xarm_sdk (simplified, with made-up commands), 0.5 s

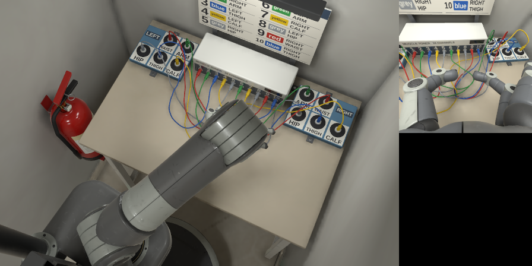R 578 -46 159, 82 -3 -57, -3 -100 1, 30, tips 0 -28 158, 30 125 157, 0 25 160, -30 125 157. Base. Camera 61 -271 1470, 29 21 -93, 52 -85 -3
arm.set_servo_cartesian([578.2, -45.9, 159.2, 179.0, -55.4, -1.0])
arm.set_gripper_position(167)
arm.move_thumb(0.0, -27.9, 158.1)
arm.move_index(30.3, 124.7, 156.9)
arm.move_middle(0.0, 25.4, 160.1)
arm.move_ring(-30.3, 124.9, 156.9)
base.move(0.0, 0.0, 0.0)

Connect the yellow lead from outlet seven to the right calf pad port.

arm.set_servo_cartesian([549.7, -17.5, 166.3, 179.5, -62.7, 6.1])
arm.set_gripper_position(170)
arm.move_thumb(0.0, -27.8, 158.2)
arm.move_index(30.3, 124.4, 157.2)
arm.move_middle(0.0, 25.9, 160.0)
arm.move_ring(-30.3, 124.6, 157.6)
